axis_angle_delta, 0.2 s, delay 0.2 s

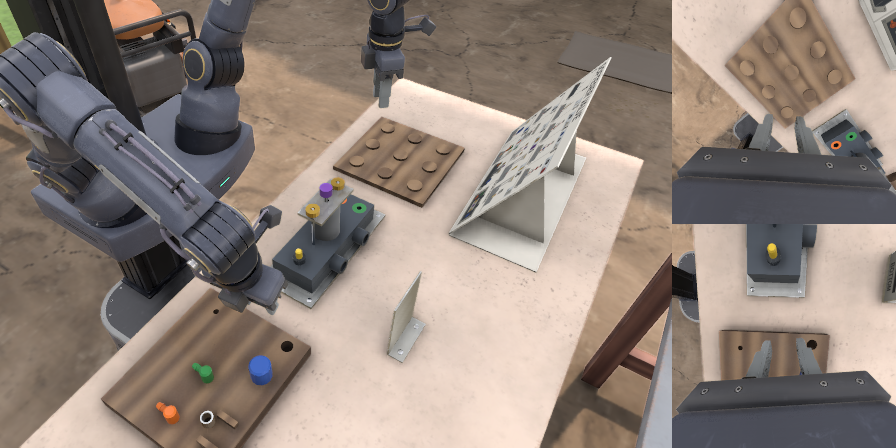R 534 -230 103, -4 26 -96, 99 13 0, 34. L 459 286 176, 0 0 -100, 72 -70 0, 31. Base. Camera 890 -570 806, -36 57 -73, 84 54 1

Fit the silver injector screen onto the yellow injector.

right position: 1.7 -9.5 -0.5; rotation: -0.03 -0.04 -1.00 9.1
left rotation: 0.98 0.21 -0.01 0.1
base: 0.0 0.0 0.0
